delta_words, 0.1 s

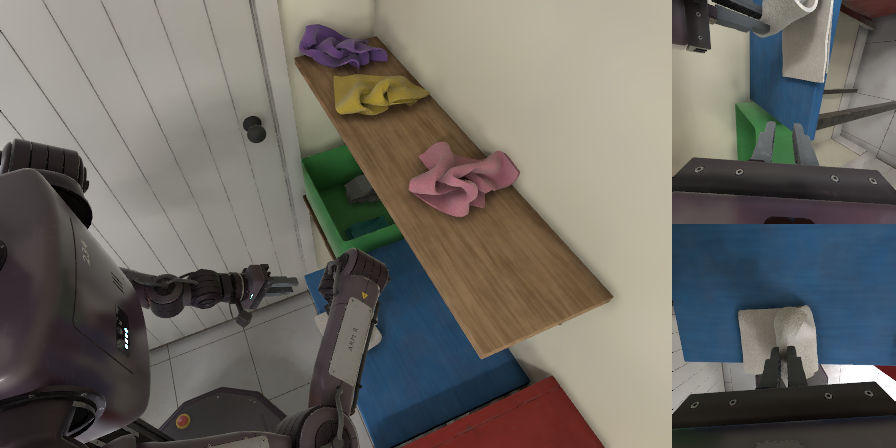R -6 912 420, 10 99 8, 46 3 -89, 8. L -152 904 509, 79 53 31, -49 85 -20, 22. Base. Camera 1800, -4 79 61, 100 5 0

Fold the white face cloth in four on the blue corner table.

R left 12 down 14 away 21 tipnear 1 close 3 L right 0 B500500500
